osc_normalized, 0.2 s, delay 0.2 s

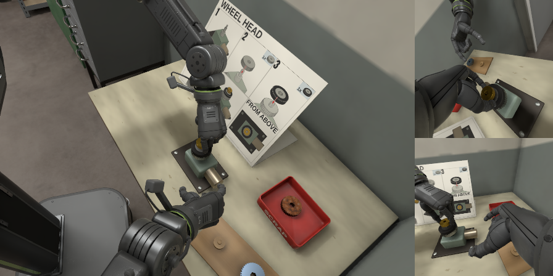R 464 -169 944, 9 70 -71, 99 -13 0, 45, tips 12 -1 105, 13 79 105, 5 36 62, -9 34 55, -18 33 50. L 501 -41 915, 1 2 -100, 6 100 2, 20, tips 15 -16 104, 13 -59 105, 6 -37 53, -8 -36 47, -18 -35 43. Base. Camera 374 -377 1458, 21 53 -82, 96 -25 9

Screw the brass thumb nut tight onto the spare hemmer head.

[0.000, -0.002, 0.000, 0.000, 0.000, 0.000, -0.13, 0.000, 0.000, 0.000, 0.000, 0.000, 0.000, 0.000, 0.000, 0.000, 0.000, 0.000, 0.000, 0.000, 0.000, 0.000, 0.000, -0.002, -0.003, 0.006, -0.002, 0.165, 0.51, 0.000, 0.000, 0.000, 0.000, 0.000, 0.000, 0.000, 0.006, 0.003, 0.000, -0.002, 0.007, 0.000, 0.000, 0.000, 0.000, 0.000, 0.000]
